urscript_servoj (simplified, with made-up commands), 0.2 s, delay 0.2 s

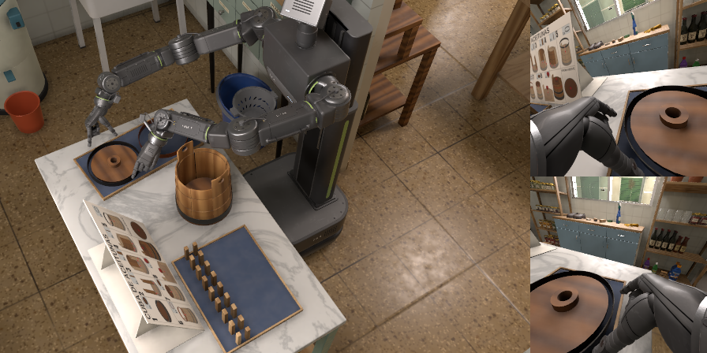R joints 64 28 -52 41 87 -49 4, 723 -226 45, 0 55 -84, 100 1 0, 60, tips 13 -11 103, 13 87 105, 5 37 62, -8 34 55, -18 32 50. L joints 86 -2 -107 62 50 -70 127, 655 -55 49, 25 -27 -93, -74 -67 -1, 60, tips 12 10 103, 13 -88 104, 5 -36 63, -9 -34 55, -18 -33 50. Torso joints 659. Base. Camera 958 1108 1637, -34 -47 -82, -86 52 6
right: servoj([1.1211, 0.4931, -0.9003, 0.7122, 1.5234, -0.8499, 0.0703])
right: rq_move(66)
right: set_thumb([0.013, -0.011, 0.103])
right: set_index([0.013, 0.087, 0.105])
right: set_middle([0.005, 0.037, 0.062])
right: set_ring([-0.008, 0.034, 0.055])
right: set_little([-0.018, 0.032, 0.050])
left: servoj([1.5091, -0.0295, -1.8714, 1.0759, 0.8770, -1.2296, 2.2205])
left: rq_move(66)
left: set_thumb([0.012, 0.010, 0.103])
left: set_index([0.013, -0.088, 0.104])
left: set_middle([0.005, -0.036, 0.063])
left: set_ring([-0.009, -0.034, 0.055])
left: set_little([-0.018, -0.033, 0.050])
set_torso([0.659])
set_base([0.000, 0.000, 0.0000])

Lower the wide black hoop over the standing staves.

right: servoj([1.0952, 0.4497, -0.8939, 0.6531, 1.5332, -0.8083, 0.0186])
right: rq_move(65)
right: set_thumb([0.013, -0.011, 0.104])
right: set_index([0.013, 0.089, 0.104])
right: set_little([-0.017, 0.032, 0.050])
left: servoj([1.3943, -0.0750, -1.7803, 0.9543, 0.7592, -1.2191, 2.1731])
left: rq_move(65)
left: set_index([0.013, -0.089, 0.103])
left: set_little([-0.017, -0.032, 0.049])
set_torso([0.660])
set_base([0.000, 0.000, -0.0001])
